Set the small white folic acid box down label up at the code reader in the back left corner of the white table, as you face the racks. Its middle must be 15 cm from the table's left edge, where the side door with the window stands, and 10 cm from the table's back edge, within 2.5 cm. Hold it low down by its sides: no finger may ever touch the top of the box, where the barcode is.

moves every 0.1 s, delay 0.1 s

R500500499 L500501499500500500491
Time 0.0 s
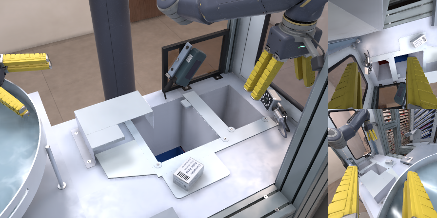C543 R426620400597518481476535410110e312612475 L565617393500600500406500467110e511590451

R500500500 L495504498500503500500
L488509495501507500483
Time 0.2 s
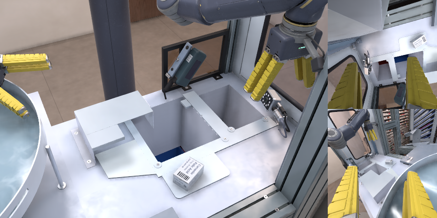C543 R426620400597518481476535410110e312612475 L565617392500600500405500467110e511590451

L480516491501511500500
L473520488501515500476
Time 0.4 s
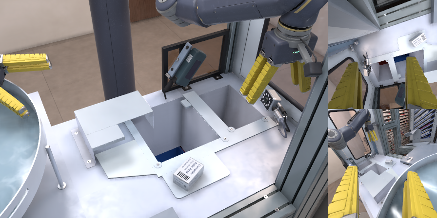C543 R426620400597518481476536410110e312612475 L562620391500600501404500474103e510591452

L470524486501518500500
L469525485501519500490
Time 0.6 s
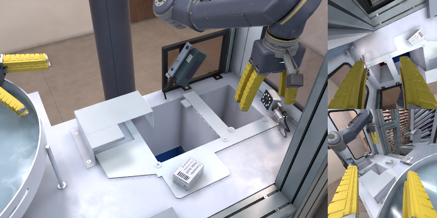C543 R426620400597518481476535410110e312612475 L555624388500600502401501485084e509594453

L469525486501518500500
L469524486501518500500
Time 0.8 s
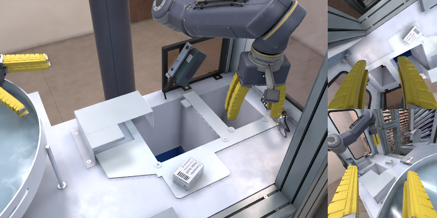C543 R426620400597518481476535410110e312612475 L549630385501600503400501499075e507597454

L469525486501518500500
L470525486501518500500e503509504
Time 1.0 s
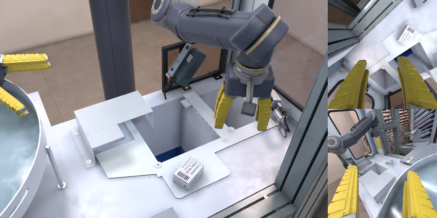C543 R426620400597518481476536410110e312612475 L542635382502600504401501513075e507599455

L469524487501518500500
L469525487501518501500
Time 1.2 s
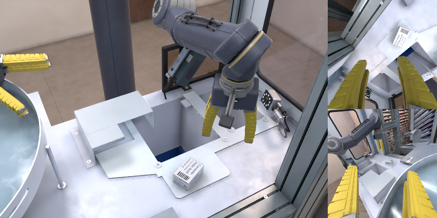C543 R426620400597518481476535410110e312612475 L536640379503600505403502526075e507601456

L468524487500518501500
L469524488500518500500
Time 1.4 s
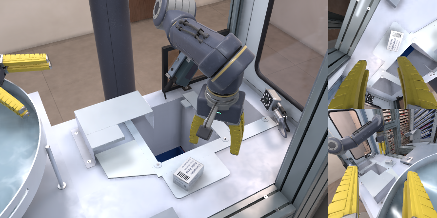C543 R426620400597518481476535410110e312612475 L529646377503600506408501539075e507601456

L471522490500517500500
L475518492500514501500
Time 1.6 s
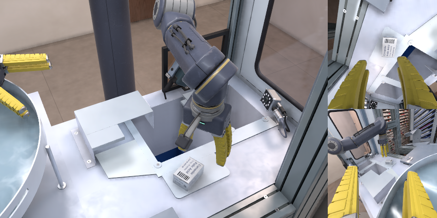C543 R426620400597518481476535410110e312612475 L522651374505600506414501551075e507601456

L482513494500510501500
L488509496500507501500
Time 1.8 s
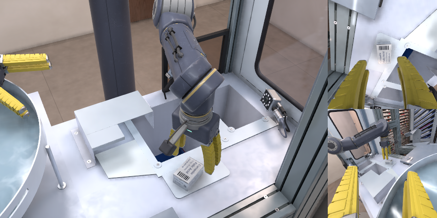C543 R426620400597518481476535410110e312612475 L517655373505600506419500559075e506600455

L494504498500504500500
L498501499
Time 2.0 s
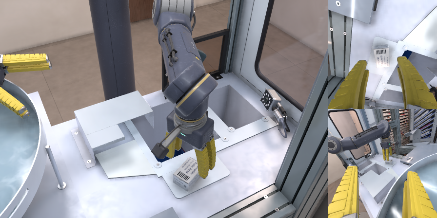C543 R426620400597518481476535410110e312612475 L515656372505600507422500562075e506598455

hold
hold
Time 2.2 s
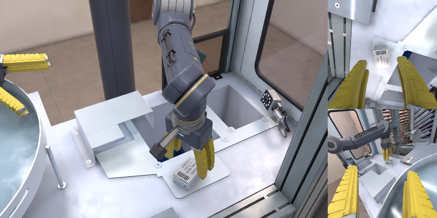C543 R426620400597518481476535410110e312612475 L514656372505600506422500563075e506598455

L500502500
L500509500
L501517500500500501500
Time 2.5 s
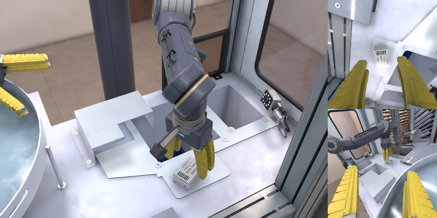C543 R426620400597518481476535410110e312612475 L514657372505600506422500563075e506598455

L501524499
L500526499
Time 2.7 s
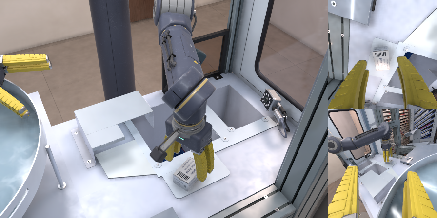C543 R426620400597518481476535410110e312612475 L515660372505600507422500563075e507598455

L499523500
L500516500499500500482
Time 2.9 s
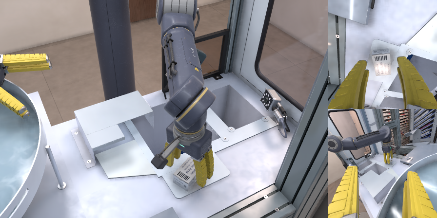C543 R426620400597518481476536410110e312612475 L515666372504600507422499563075e509596454

L500510499
L500506499
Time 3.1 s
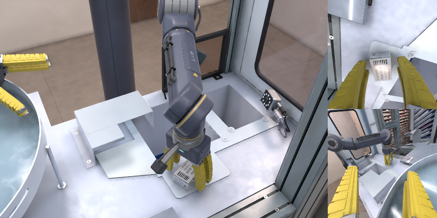C543 R426620400597518481476535410110e312612475 L515669372505600507422499563075e509596453

hold
hold
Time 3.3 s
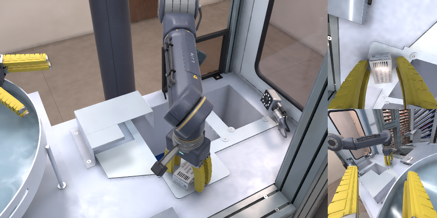C543 R426620400597518481476535410110e312612475 L515671372505600506422500563065e509595453

L500500500500500500483
hold
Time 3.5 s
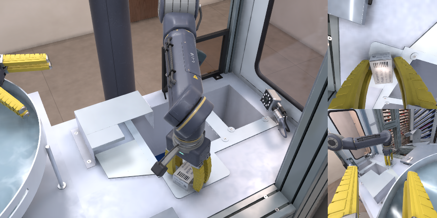C543 R426620400597518481476535410110e312612475 L515671372505600506422500563058e509595453

hold
hold
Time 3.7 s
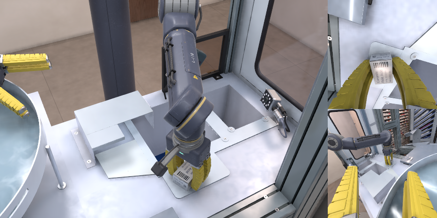C543 R426620400597518481476535410110e312612475 L515671372505600506422500563045e509595453

hold
L500494501
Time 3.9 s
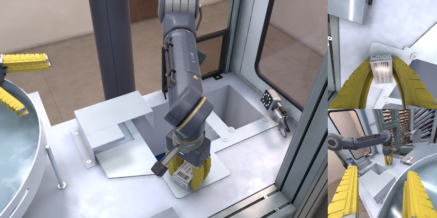C543 R426620400597518481476535410110e312612475 L515671372505600506422500563044e509595453

L500487500
L500480500
